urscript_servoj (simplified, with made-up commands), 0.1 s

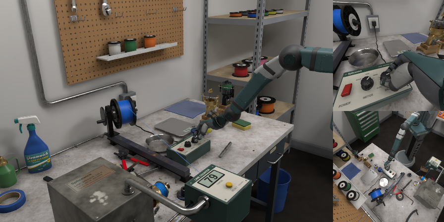R joints -34 81 66 -15 57, 649 449 878, 3 63 -77, 99 -13 -7, 13, tips 15 27 124, 15 64 125, 7 45 63. Torso joints 811. Base. Camera -544 971 1546, 88 -28 -37, -31 -95 -3
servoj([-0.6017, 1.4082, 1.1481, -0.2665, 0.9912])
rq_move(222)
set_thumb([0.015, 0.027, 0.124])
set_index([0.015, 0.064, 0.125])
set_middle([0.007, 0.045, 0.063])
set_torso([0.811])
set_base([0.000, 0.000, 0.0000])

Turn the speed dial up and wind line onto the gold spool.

servoj([-0.6021, 1.4103, 1.1391, -0.2529, 0.9920])
rq_move(255)
set_thumb([0.023, 0.065, 0.106])
set_index([0.021, 0.035, 0.112])
set_base([0.000, 0.000, -0.0003])
